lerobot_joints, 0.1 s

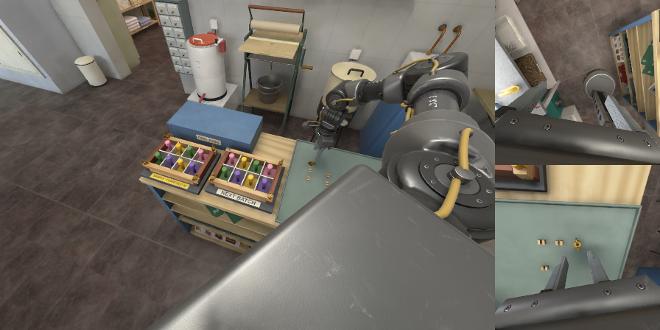R joints 88 76 -124 83 -54 4 -131, 379 -637 965, 0 0 -100, 77 -64 0, 37. L joints -15 134 20 108 -74 39 127, 414 480 1359, 0 0 -100, 0 -100 0, 110. Torso joints 919. Base. Head -36 53. Camera 109 -44 1607, 49 -36 -80, -59 -81 0
{"right_j1.pos": 88.4, "right_j2.pos": 76.1, "right_j3.pos": -124.3, "right_j4.pos": 83.4, "right_j5.pos": -54.1, "right_j6.pos": 3.6, "right_j7.pos": -131.5, "right_grip.pos": 33, "left_j1.pos": -15.1, "left_j2.pos": 133.7, "left_j3.pos": 19.9, "left_j4.pos": 108.0, "left_j5.pos": -74.0, "left_j6.pos": 39.2, "left_j7.pos": 127.5, "left_grip.pos": 100, "t1.pos": 919.4, "forward.pos": 0.0, "left.pos": 0.0, "turn_left.pos": 0.0, "pan.pos": -36.1, "tilt.pos": 52.8}

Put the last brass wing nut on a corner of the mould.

{"right_j1.pos": 82.9, "right_j2.pos": 73.8, "right_j3.pos": -124.8, "right_j4.pos": 80.6, "right_j5.pos": -48.1, "right_j6.pos": 4.2, "right_j7.pos": -130.9, "right_grip.pos": 33, "left_j1.pos": -14.8, "left_j2.pos": 133.6, "left_j3.pos": 19.9, "left_j4.pos": 108.2, "left_j5.pos": -74.1, "left_j6.pos": 39.2, "left_j7.pos": 127.6, "left_grip.pos": 100, "t1.pos": 919.5, "forward.pos": 0.2, "left.pos": 0.0, "turn_left.pos": 0.0, "pan.pos": -36.1, "tilt.pos": 52.8}
